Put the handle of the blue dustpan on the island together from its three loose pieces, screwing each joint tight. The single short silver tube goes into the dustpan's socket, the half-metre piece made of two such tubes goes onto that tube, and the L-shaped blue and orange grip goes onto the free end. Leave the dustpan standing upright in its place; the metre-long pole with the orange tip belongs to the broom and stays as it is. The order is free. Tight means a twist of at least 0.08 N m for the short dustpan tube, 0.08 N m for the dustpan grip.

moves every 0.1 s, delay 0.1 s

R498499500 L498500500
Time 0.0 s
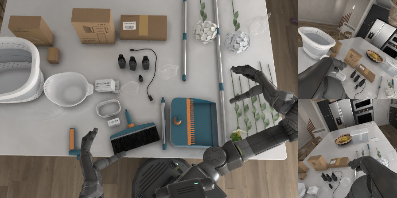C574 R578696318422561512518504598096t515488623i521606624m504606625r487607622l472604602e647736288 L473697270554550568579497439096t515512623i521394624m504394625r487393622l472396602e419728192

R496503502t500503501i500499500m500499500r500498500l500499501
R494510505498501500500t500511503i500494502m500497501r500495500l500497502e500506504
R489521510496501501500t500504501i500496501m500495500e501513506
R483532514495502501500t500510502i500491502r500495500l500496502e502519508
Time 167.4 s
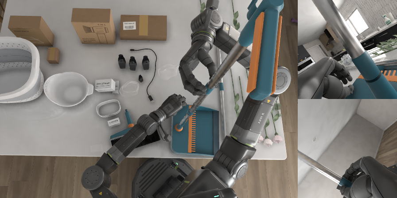C574 R541645299534482408406496466015t515530624i520561625m505560626r487560622l472557610e607693322 L546786324549581532440558445008t515464624i521442626m503441625r487441622l473439609e454758240

R503500501500520499500
R503500500500520499500
R503499500500520499500
R503499500500520500500
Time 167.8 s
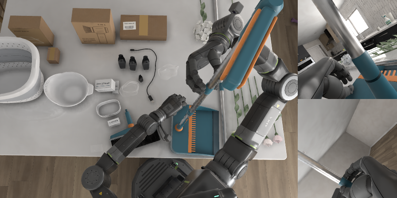C574 R541645299506483402400496495015t515530624i520561625m505560626r487560622l472557610e619699319 L546786323549581532440558445008t515464624i521442626m503441625r487441622l473439609e454758240

R503500499500520500500
R503500499500520499500
R503499499500519499500
R503500498501519499500 Lt497510501
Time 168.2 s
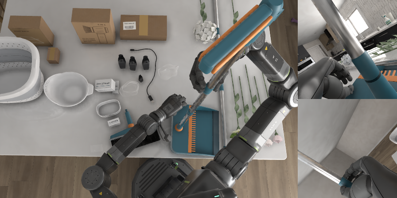C574 R542645299477482404403496524015t515530624i520561625m505560626r487560622l472557610e628707316 L546786323549581532440558445008t515464624i521442626m503441625r487441622l473439609e454758239

R503500498500520499500
R502500498500520499500
R502500498500520499500 Lt497510502
R502500498500519499500
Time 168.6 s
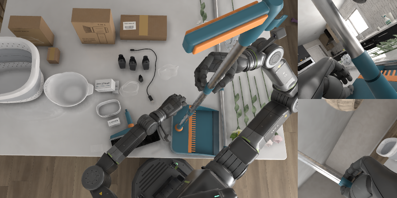C574 R542645299450483415414496551015t515531624i520561625m505560626r487560622l472557610e634715313 L546787323549581532440558445008t515465624i521442626m503441625r487441622l473439609e454758239

R502500497500519499500t501523492m500491496r501494498
R502500497500519499500
R502500497500520500500
R501500497500520500500
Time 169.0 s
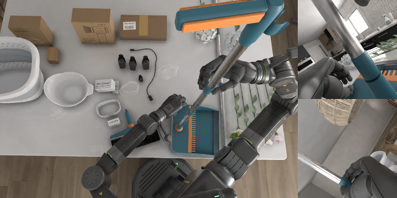C574 R543645299428483433432496573015t515530624i520561625m504560626r487560622l472557610e636721312 L546787323549581532440558445008t515464624i521442626m503441625r487441622l473439609e454758239

R501500497500520499500
R501500497499520499500 Lt498509502
R501500496499520499500
R501499496500519499500
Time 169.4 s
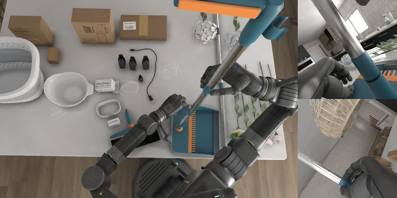C574 R543645299412483457457496590015t515530624i520561625m504559626r487559622l472557610e637721311 L546787323549581532440558445008t515464624i521442626m503441625r487441622l473439609e454758239

R501499496500519500500
R500500496499520500500
R500500496499520500500
R500499495500520500500e500475492
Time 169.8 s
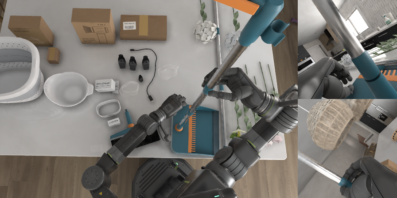C574 R543645298403482484485496599015t515530624i520561625m504559626r487559622l472557610e638714309 L546787324549581532440558445008t515464624i521442626m503441625r487441622l473439609e454758239

R500499496500519500500
R499499496499519499500
R499499495499520499500 Lt498509503
R499500495500520500500
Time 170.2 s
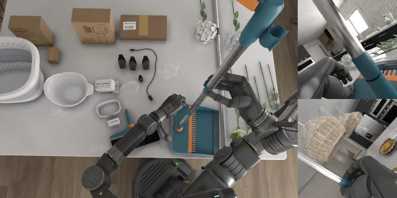C574 R544645298402483513514496599015t515530624i520560625m504559626r487559622l472557610e638702304 L546787324549581532440558445008t515464624i521442626m503441625r487441622l473439609e454758239

R499500496500519500500
R498499496500519500500 Lt498510502
R498499496499519500500
R498500496499520500500 Lt497511501
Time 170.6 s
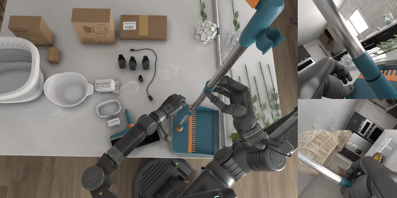C574 R544645297410482540542495591015t515530624i520560625m504559626r487559622l472557610e636687294 L546786323549581532440558445007t515463625i521442626m503441625r487441622l473439609e454758239

R498500496500519500500
R497499497500517500500i501488496m500492496e485472477
R498499498499513500500
R498499498499507500500 Lt498511502
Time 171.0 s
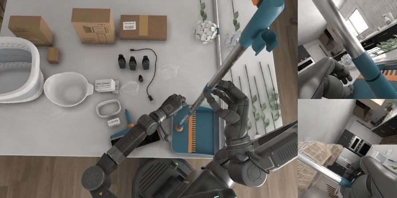C574 R544645297424482562564496577015t515530624i521560625m504559625r487559622l472557610e631672282 L546787323549581532440558445007t515464624i521442626m503441625r487441622l473439609e454758240

R499499499i499489496
Lt497512502
hold
Rt501519494i499492497m500494497r500496498
Rt500506498i500497499m500498499r500499499
Rt500499500i500501500m500501500r500501500l500501500
